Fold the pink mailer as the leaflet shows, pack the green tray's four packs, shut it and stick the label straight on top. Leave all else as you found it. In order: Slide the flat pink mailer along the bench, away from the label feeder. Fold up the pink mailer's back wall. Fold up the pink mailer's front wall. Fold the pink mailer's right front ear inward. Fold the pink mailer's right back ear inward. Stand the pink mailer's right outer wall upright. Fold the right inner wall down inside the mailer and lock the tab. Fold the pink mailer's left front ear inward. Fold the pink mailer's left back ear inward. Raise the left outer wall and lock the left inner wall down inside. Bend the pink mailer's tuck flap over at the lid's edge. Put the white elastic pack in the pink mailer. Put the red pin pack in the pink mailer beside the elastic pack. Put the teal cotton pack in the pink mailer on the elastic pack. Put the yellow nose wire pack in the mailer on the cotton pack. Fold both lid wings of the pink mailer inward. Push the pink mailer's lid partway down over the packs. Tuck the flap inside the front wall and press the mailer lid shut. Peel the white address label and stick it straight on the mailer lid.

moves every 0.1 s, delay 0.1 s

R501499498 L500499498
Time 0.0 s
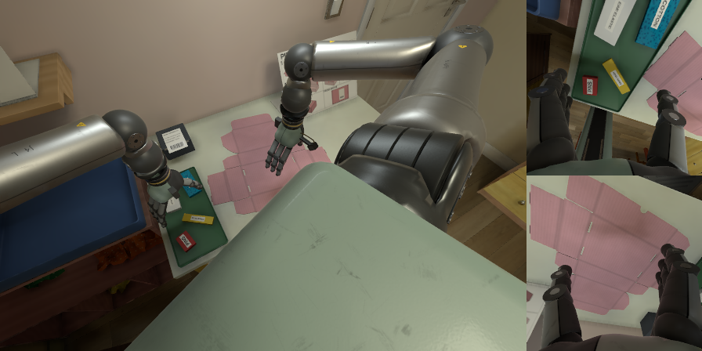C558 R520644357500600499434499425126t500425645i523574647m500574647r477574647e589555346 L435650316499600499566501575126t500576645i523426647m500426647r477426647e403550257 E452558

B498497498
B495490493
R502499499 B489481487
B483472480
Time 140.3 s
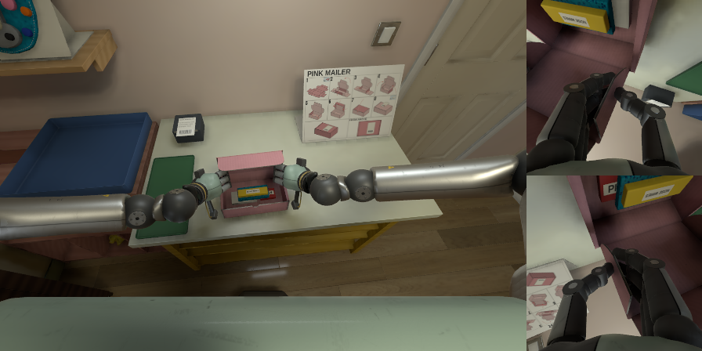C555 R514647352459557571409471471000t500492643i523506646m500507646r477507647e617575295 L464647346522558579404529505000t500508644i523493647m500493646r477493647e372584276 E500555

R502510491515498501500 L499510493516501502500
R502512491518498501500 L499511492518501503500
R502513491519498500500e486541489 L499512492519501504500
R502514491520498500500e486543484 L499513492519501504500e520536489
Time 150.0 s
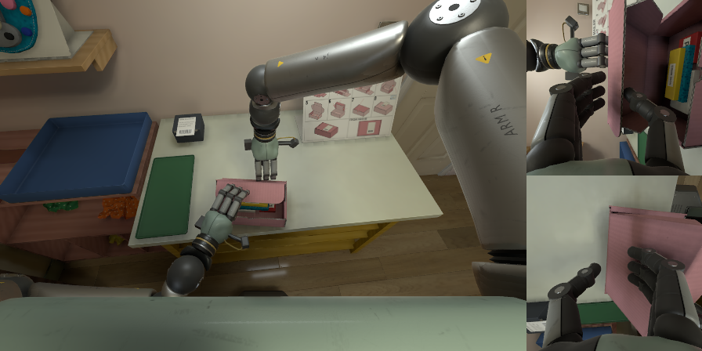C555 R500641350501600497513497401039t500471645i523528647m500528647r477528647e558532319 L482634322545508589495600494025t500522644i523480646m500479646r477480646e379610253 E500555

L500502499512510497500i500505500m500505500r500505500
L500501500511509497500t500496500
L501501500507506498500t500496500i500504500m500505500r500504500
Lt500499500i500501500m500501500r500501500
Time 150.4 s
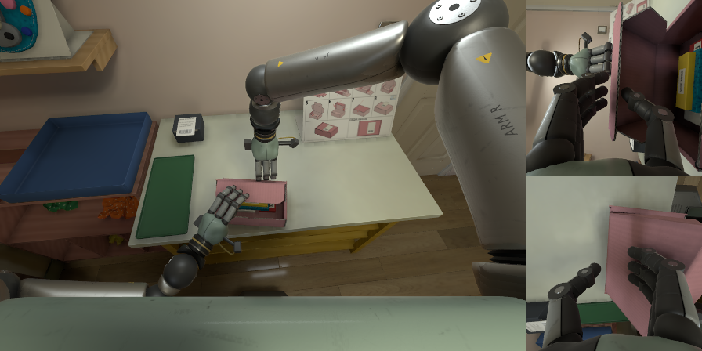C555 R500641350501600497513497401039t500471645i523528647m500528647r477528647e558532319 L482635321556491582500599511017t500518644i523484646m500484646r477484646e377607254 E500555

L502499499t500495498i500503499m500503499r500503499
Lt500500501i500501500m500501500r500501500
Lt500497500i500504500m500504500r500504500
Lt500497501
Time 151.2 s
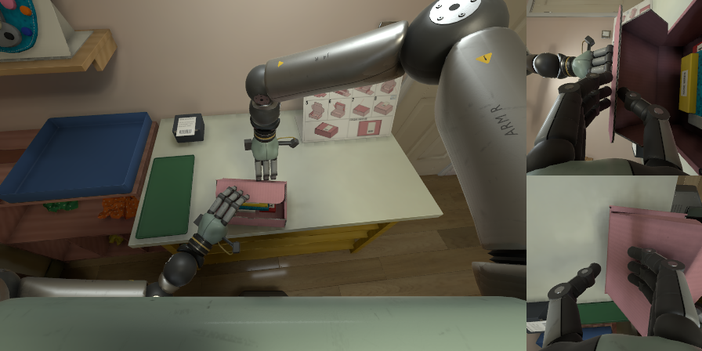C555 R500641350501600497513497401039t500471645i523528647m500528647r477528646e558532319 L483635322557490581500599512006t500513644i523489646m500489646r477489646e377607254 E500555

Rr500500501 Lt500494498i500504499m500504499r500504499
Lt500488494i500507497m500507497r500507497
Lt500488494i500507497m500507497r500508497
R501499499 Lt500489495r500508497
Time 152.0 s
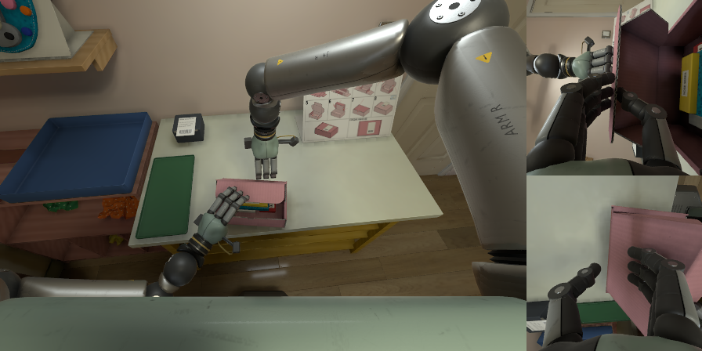C555 R500640351501600497513497401039t500471645i523528647m500528647r477527647e557531319 L483635322557490582500599512000t500508643i523493645m500492645r477491646e377607255 E500555

R495503502 L501506499504497500500
R494503503498500500500 L501508499505497500500
R492504503498500500500 L502511499505496500500
R491505504498500500500 L503513500506495500500
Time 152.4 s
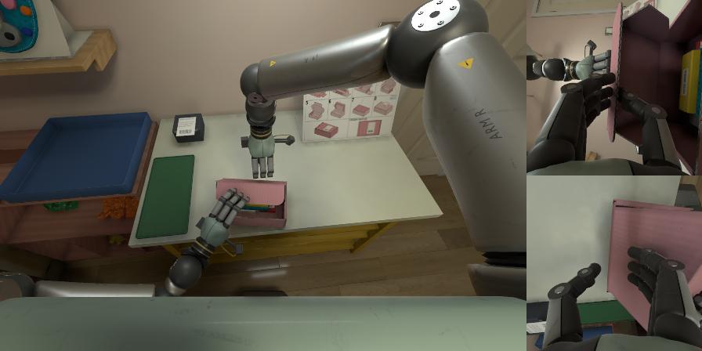C555 R497641352501600494513494401039t500471645i523528647m500528647r477527647e554533320 L483638322554484583500598519000t500508643i523493645m500492646r477490646e381611254 E500555

R491506504497500500500 L503513500506495500500i500503500m500507498r500510496
R491506504497500500500 L503512500506495500500
R491505504498500500500 L503512501506495500500
R492504503498500500500 L503512501505496500500e518515490
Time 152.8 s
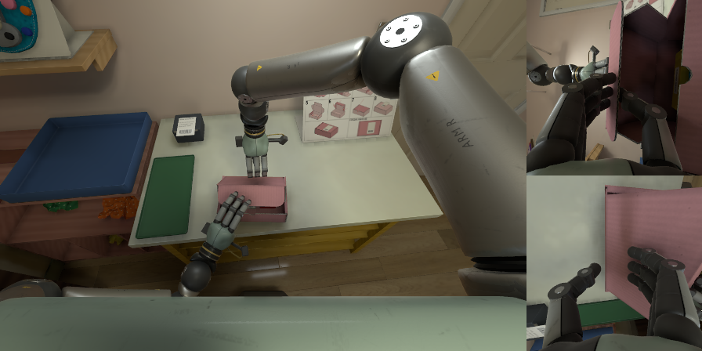C555 R492645355501599490513490401039t500471645i523528647m500528647r477527647e545538319 L484644322547475585498595530000t500509643i523494645m500492646r477489647e391620252 E500555

R493503502 L503511501504496501500e515513488
R494503502499500500500 L503509501504497501500e514512490
R497502501 L502506500503498500500e510509492
R498501501499500500500 L502505501501498500500e508506493
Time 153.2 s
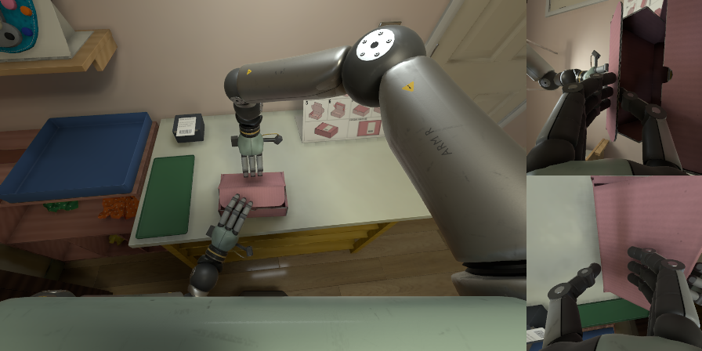C555 R489646356501599488513488402039t500471645i523528647m500528647r477527647e540540319 L485647323543469585496593536000t500509643i523494645m500492646r477490646e396625247 E500555

R499500500
R500500499
L500500499500500500500
hold
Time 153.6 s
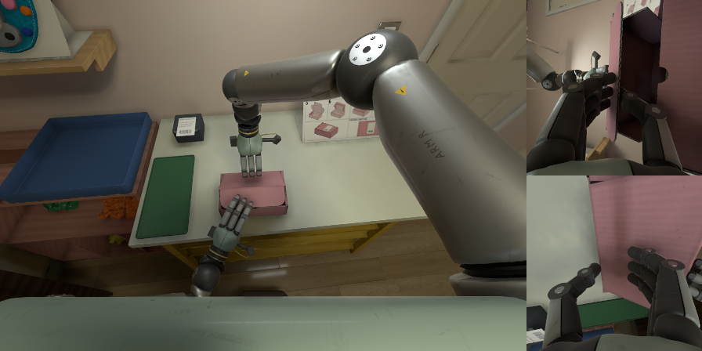C555 R489647356501599487513487402039t500471645i523528647m500528647r477527647e539541319 L485648323543469585495593536000t500509643i523494645m500492646r477490646e397626246 E500555

hold
R502500493500503500500 Lt500492496i500502499m500505498r500508497
R503501488499506500500 L500501499t500497499i500501500m500502499r500503499
R503502490 L501503499498500500500t500501500i500499500m500499500r500499500
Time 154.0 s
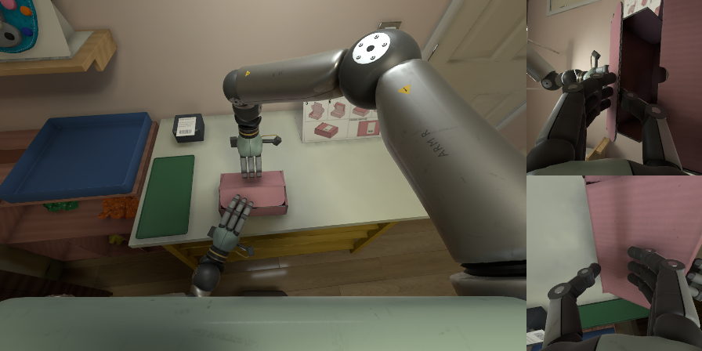C555 R489647354501599486509486401039t500471645i523528647m500528647r477527647e541541319 L485648323543469585495593536000t500509644i523494645m500492646r477489647e397626246 E500555

R502502495501501500500 L501504498e500502493
R500501497 L501504498498500500500t500501500i500499500m500499500e500502490
R500501497501500500500 L501503498497499500500i500498500m500499500r500500499e500501492
R501501497r500501499 L500501498495500499500t500503500i500497500m500497500r500498500
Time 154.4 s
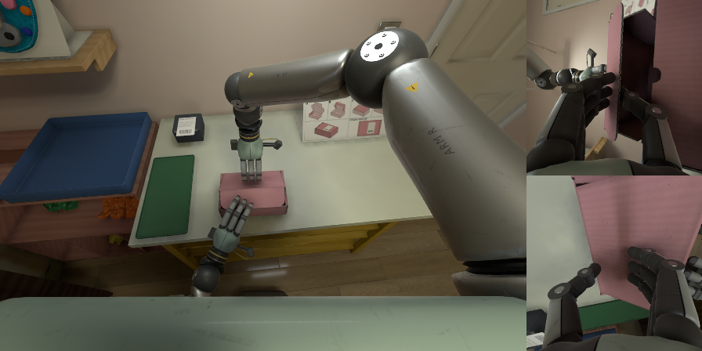C555 R489648353501599487508487401039t500471645i523527646m500528647r477527647e542541319 L485650322542472586495594533004t500511644i523492646m500490646r477487647e397626243 E500555

L501500498494500499500t500508500i500491501m500492500r500494500
Rr500501500 L501498499494500500500t500512500i500488501m500490500r500490499
L501499497494500500500t500509500
L501504490496500500500t500506501r500497500
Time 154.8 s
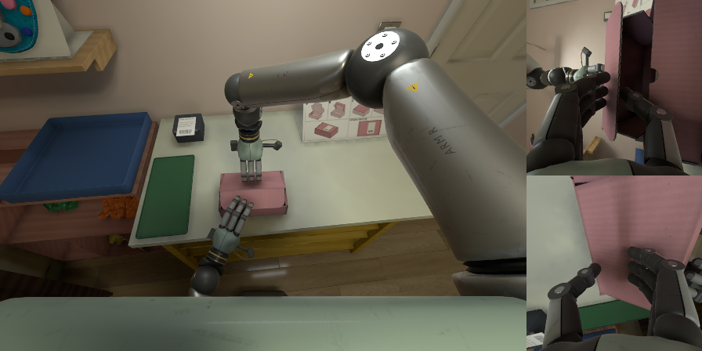C555 R489648352501599487508487401039t500471645i523527646m500527646r477528646e542541319 L485650322542480588496597524022t500520644i523482646m500481646r477478646e395625242 E500555

L502510482i500497500
Ri500502501 L503511479499500500500
L504506480497501500500
L505491485492503501500
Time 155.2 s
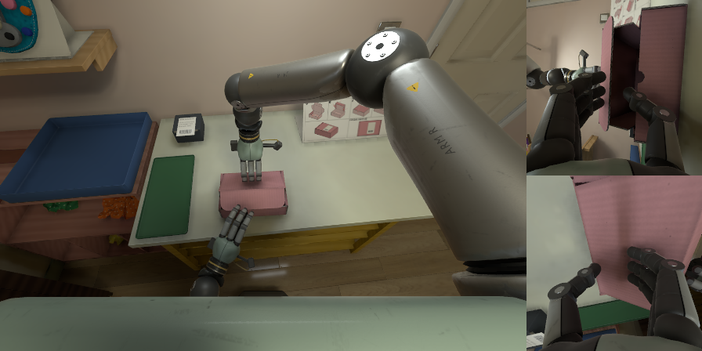C555 R489648352501599487508487401039t500471645i523527647m500527646r477528646e542541319 L486654314543483589497598521026t500523645i523479646m500479646r477478647e395625238 E500555

L506477491488504501500
Ri500502500 L507472498487505501500
L508475505487505501500e479482515
Ri500503500 L508479514487505501500
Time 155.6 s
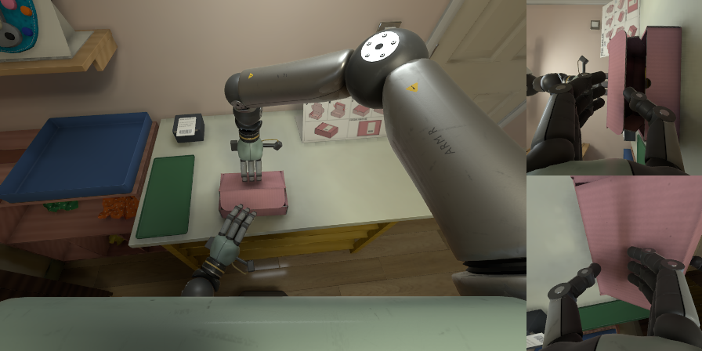C555 R490648352501599487508487401039t500471645i523527646m500528646r477528647e542541320 L488644313549501587496600502026t500523645i523479646m500479646r477478647e385618241 E500555

L506484519489505501500
L503491513494503501500
R501500499i500502501 L502497504
hold
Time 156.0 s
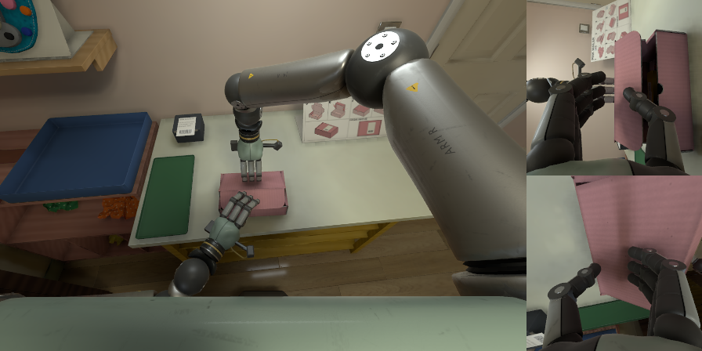C555 R490648352501599487508487401039t500471645i523528646m500528646r477528647e543541319 L490641318552510585494599491026t500523645i523479646m500479646r477478647e382614245 E500555

hold
R501500498 L500505501501500499500
L500510504503500498500
R501500498 L500511505504500497500
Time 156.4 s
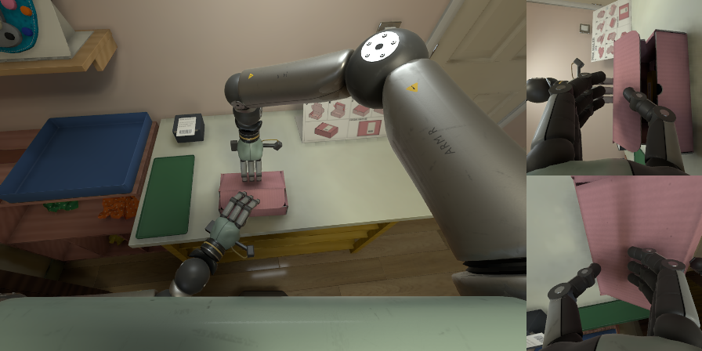C555 R489648352501599487508487401039t500471645i523528646m500528647r477528647e542541319 L490643320552508585496600493026t500522645i523479646m500479646r477478647e383615246 E500555

L500510506505500497500
L499509507505500497500
L499508507505500497500
L500506507505500497500t500502500
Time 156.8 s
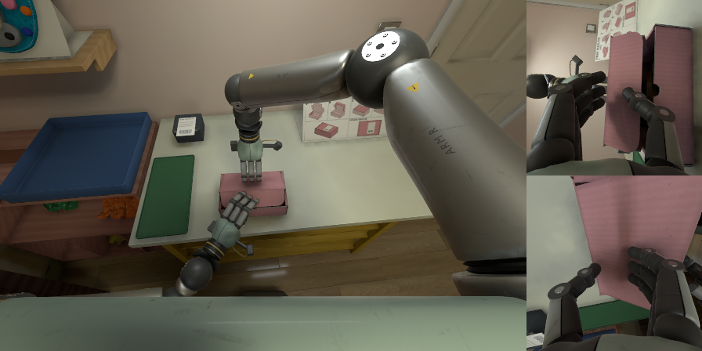C555 R489648352501599488508488401039t500471645i523528647m500528647r477528647e543541319 L489647323553499585501600501024t500521645i523479646m500479646r477478647e385617246 E500555

L500505506504500498500
R501500498501500500500 L500504505503500499500t500503501
R501501498 L500504504502499499500t500504501
R501501497502500500500 L501503503t500505501
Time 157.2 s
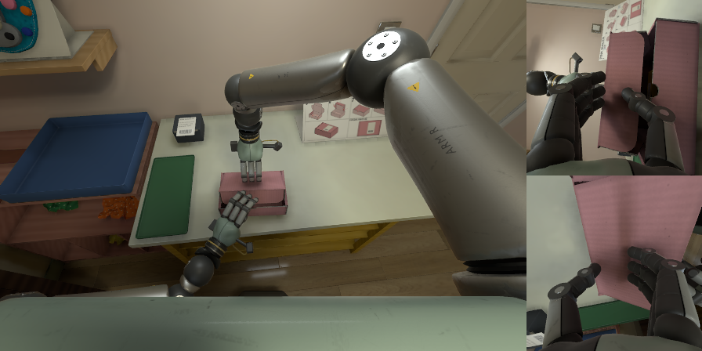C555 R489648352501599488508488401039t500471645i523528647m500528646r477527647e543541320 L489649325552493585504600506024t500521644i523479646m500479646r477478647e388619246 E500555

R501502497 L501503501t500505501
R501501497502500501500
Ri500503501
Lt500504501
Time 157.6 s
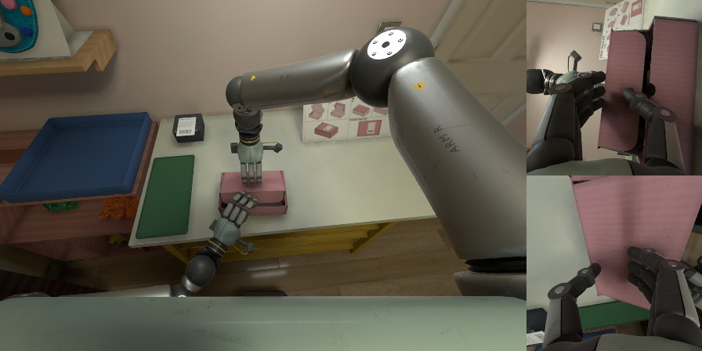C555 R490649351500600491508491401039t500471645i523527647m500527646r477527646e545541320 L489650325552493585504600506026t500523644i523479646m500479646r477479647e388620246 E500555

hold
hold
R501501500501502500500 L501501499505500501500
R502502500502502500500i500504501 L501502499509500501500t500503502
R502503498503501500500 L502501499507500500500
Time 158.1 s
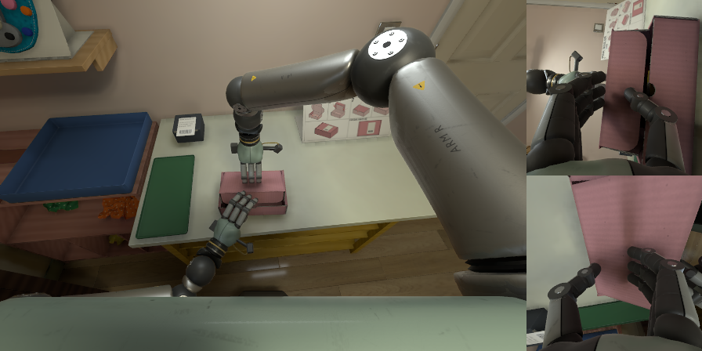C555 R490649352501600492506492401039t500471645i523527647m500528646r477527647e545541320 L489650325552488584503599512028t500525645i523479646m500479646r477479647e390621246 E500555

R502503497503501500500 L502499500503500500500t500501501
R501504496503501501500 L501499500t500499500
R501505496504500501500 L501500500t500498500
R501505496504500500500 Lt500497500
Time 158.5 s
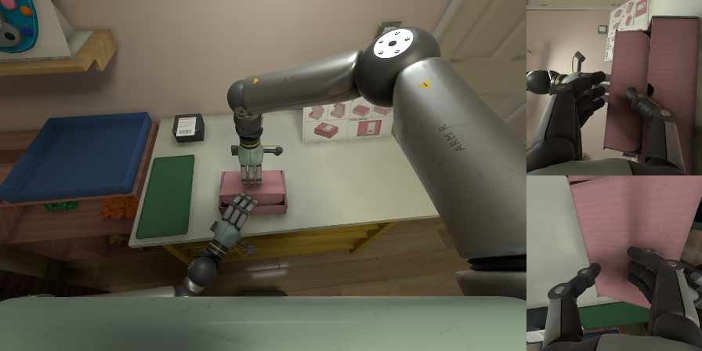C555 R490650351500600497506497400039t500471645i523527647m500527646r477527646e547541320 L489651325552486584503599514029t500526646i523479646m500479646r477479647e390621246 E500555

R501505496504500500500i500505501 L501499500
Lt500497499
Lt500497499
Lt500497499
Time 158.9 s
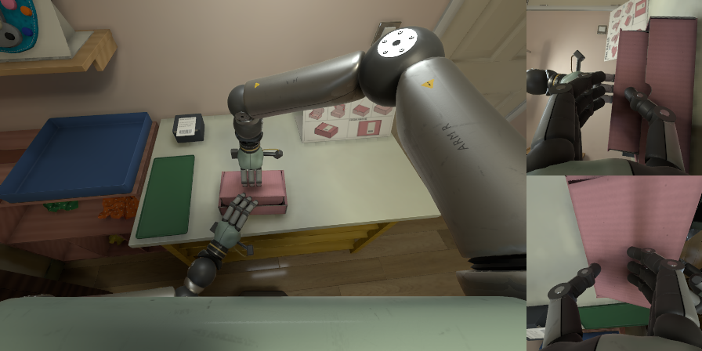C555 R490651350500600500506500400039t500471645i523527646m500527646r477527646e547541320 L489651324552486584503599514027t500524646i523479646m500479646r477479647e391622246 E500555

Ri500506501m500502501r500502501 Lt500497499
L501497499
R502503499 L499496492
R502503499501501500500r500502500 L494495484
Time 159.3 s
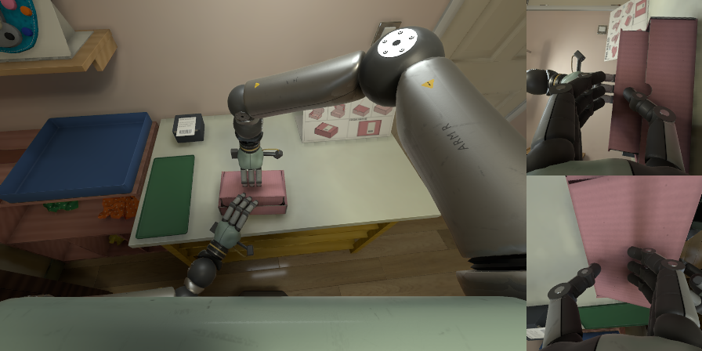C555 R490651350500600500506500400040t500471645i523528647m500528647r477528647e548541320 L488651323552486584503599514025t500522645i523479646m500479646r477479647e390621245 E500555

R502502499502502500500m500501500 L483496482e485489494
R502502499 L470497484t500501500e478482494
R502505498504501500500r500499500 L459497490e473477493
R501507497506500500500i500503501 L452497494e472473493
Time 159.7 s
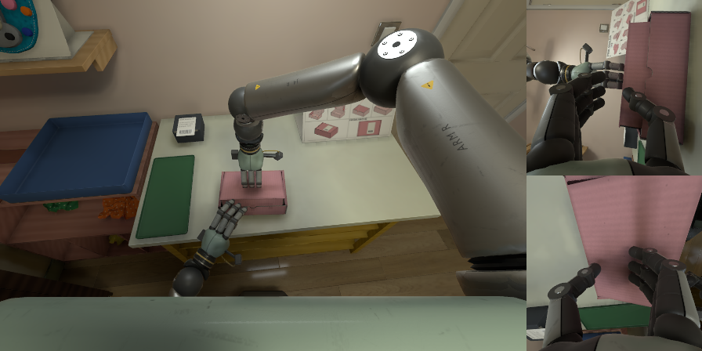C555 R490653350500600503504503400040t500471645i523530647m500529647r477529647e548542320 L476650317552486584503599514025t500522645i523479646m500479646r477479647e381614242 E500555

R501508496506500501500i500501501m500499500 L450497499
R502508496505500501500 L451497505500499500500
R502508497 L458497518499495500500
R502507498502500500500i500501500 L467497532498491500500
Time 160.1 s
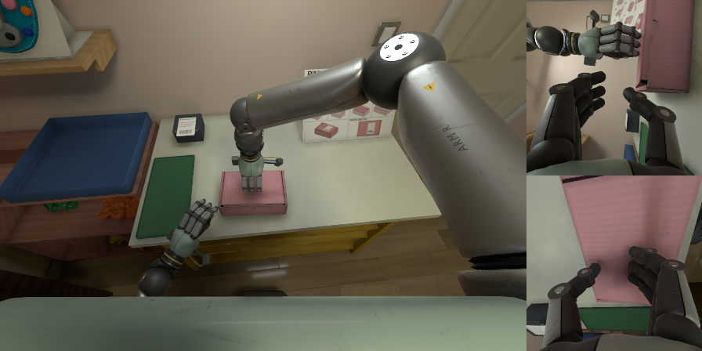C555 R490656349500600509504509401040t500471645i523529647m500528647r477528647e549543321 L456649319551487585503599514026t500523645i523479646m500479646r477479647e373605240 E500555

R502506498 L477497543497489500500
R502505498i500501500 L484497548496488500500
R502503499i500501500 L487497548496488500500e507507517
L487497549496487500500e509508520
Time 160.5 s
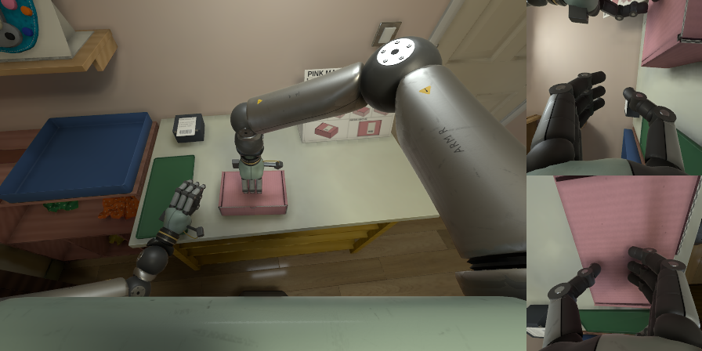C555 R490658349500599510504510401039t500471645i523529647m500527647r477528647e549544321 L446648338537491593501600509026t500523645i523479646m500479646r477479647e373604242 E500555

Ri500501500 L487498549495487500500
R502499500m500501500 L487497549495488500500
R502487500i500500501 L485498549496488500500
R503475502i500499500e503481498 L485501548496488500500
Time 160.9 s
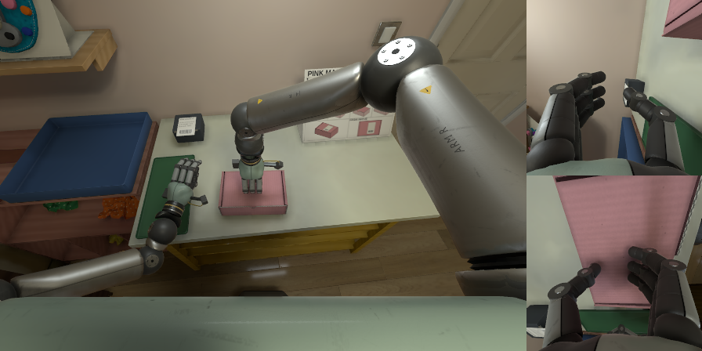C555 R490656349500599510504510401039t500471645i523529647m500528647r477528647e550543320 L438647363517497599500600503026t500523645i523479646m500479646r477479647e379609252 E500555

R511475511 L483505546496488500500
R519484520 L479509544496489500500
R524490527499500500500 L476515542496489500500e519508523
R525494529 L475519539496490501500
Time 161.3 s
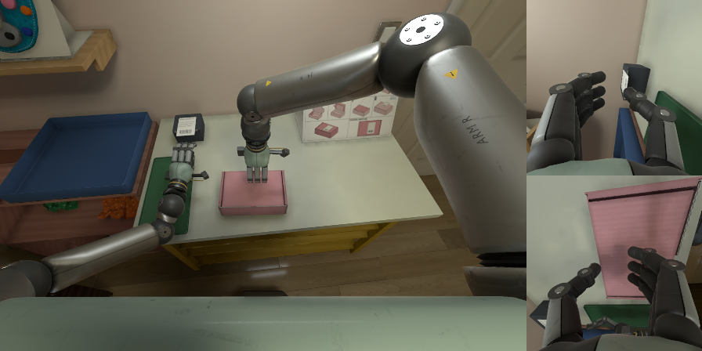C555 R497648357500599510504510401040t500471645i523528647m500528647r477528647e554537320 L428652383499503600501600497026t500523645i523479646m500479646r477479647e386613262 E500555

R526495529 L474521537496490500500
R524495526499500500500 L475520533497491500500
R515496515 L486511519498495500500
L496503505499498500500
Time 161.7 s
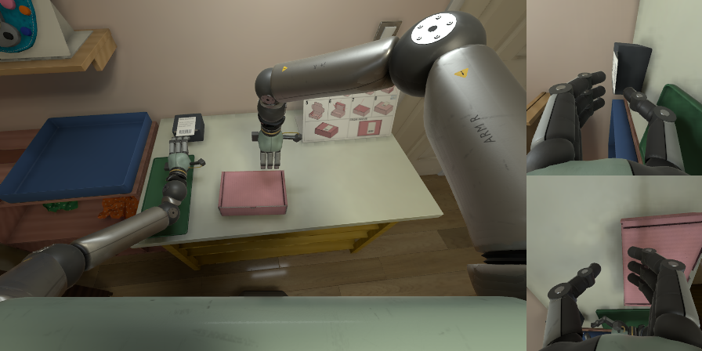C555 R505647367500600508504508400040t500471645i523528647m500528647r477528647e557537320 L418660396488507599501600493026t500523645i523479646m500479646r477479647e395616268 E500555

R501499498
R500499498
hold
hold
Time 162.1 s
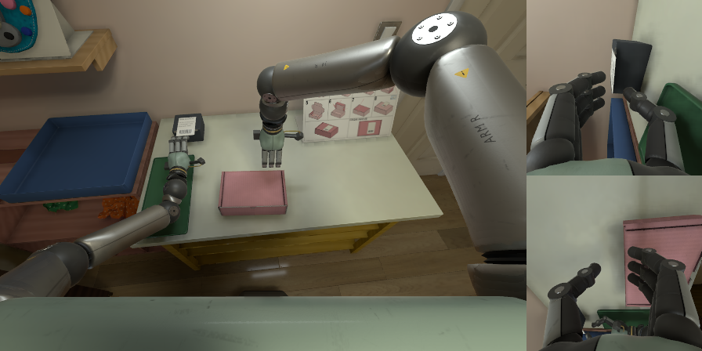C555 R506646368500600509504509400040t500471645i523528647m500528647r477528647e557537320 L418660397487507599501600493026t500523645i523479646m500479646r477479647e395617269 E500555

hold
L501498500
hold
L501498499
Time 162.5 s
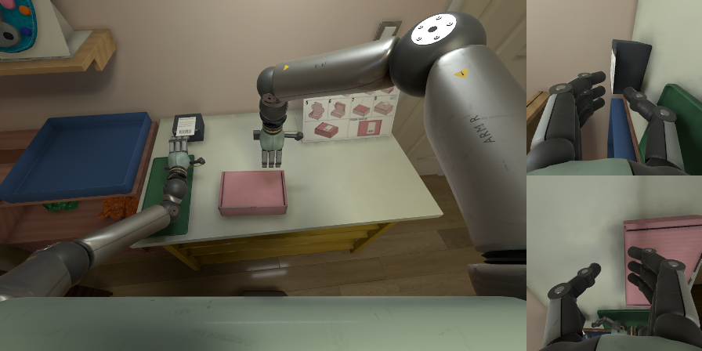C555 R506647368500600509504509400040t500471645i523528647m500528647r477528647e557537320 L418660397487507599501600493026t500523645i523479646m500479646r477479647e395616269 E500555

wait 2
L503499508
L504499517t500497499i500501500m500501500r500502500
L505499519t500499500r500501500
L503499517500499500500t500496500i500504500m500504500r500505500
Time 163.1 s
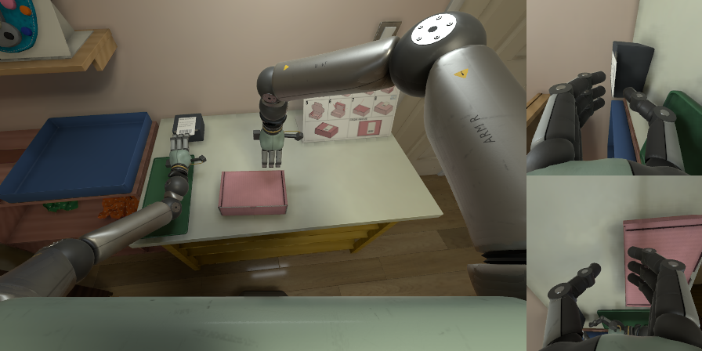C555 R506647368500600509504509400040t500471645i523528647m500528647r477528647e557537320 L419660402487507599501600493025t500522644i523479646m500479646r477479647e400617273 E500555

L501499514t500496500i500505500m500504500r500505500
L499498511t500496500m500504500r500505500
L499498506t500496500i500505500m500504500r500504500
Lt500499500i500501500m500501500r500501500
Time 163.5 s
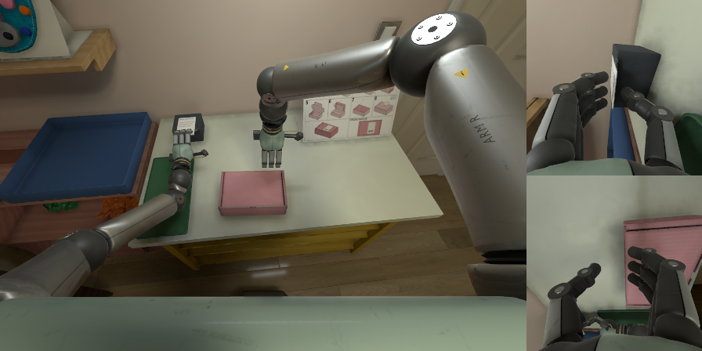C555 R505647368500600509504509400040t500471645i523528647m500528647r477528647e557537320 L418660408486507599501600493017t500518645i523484646m500484646r477484647e403617277 E500555

Lt500496498i500502499m500502499r500503499
Lt500498500i500502500m500502500r500503500
Lt500497500i500504500m500504500r500505500
Lt500498501
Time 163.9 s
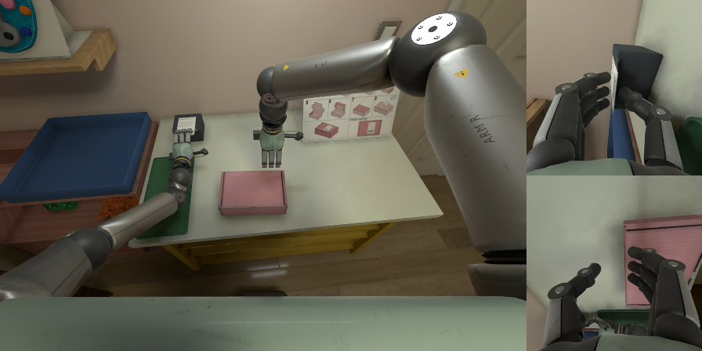C555 R505647368500600509504509400040t500471645i523528647m500528647r477528647e557537320 L419660408487507599501600493012t500515644i523486646m500486646r477487646e403617277 E500555

Lt500497501i500504500m500504500r500505500
Lt500497500i500504500m500504500r500505500
Lt500496500i500504500m500504500r500505500
Lt500496500i500504500m500504500r500504500
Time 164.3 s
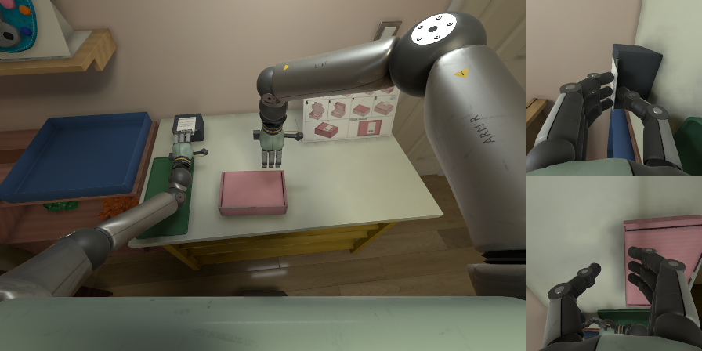C555 R506647368500600509504509400040t500471645i523528647m500528647r477528647e557537320 L419660408487507599501600493004t500512645i523491646m500491646r477493647e403617277 E500555

Lt500496500i500504500m500504500
Lt500498500m500504500r500500499
Lt500498499i500500499m500500499r500503499
Lt500494497i500502499m500501499r500505498
Lt500491495i500503498m500502498r500506497
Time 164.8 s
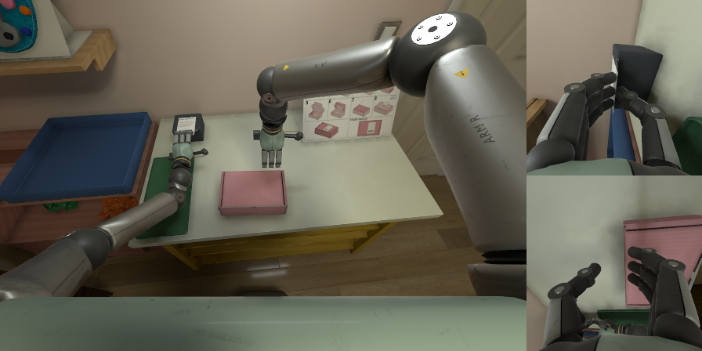C555 R505647368500600509504509400040t500471645i523528647m500528647r477528647e557537320 L419660408487507599501600493000t500510645i523494646m500494646r477494647e403617277 E500555

Lt500492496
Li500504499m500504499r500507498
Li500504499r500507498
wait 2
L501499498
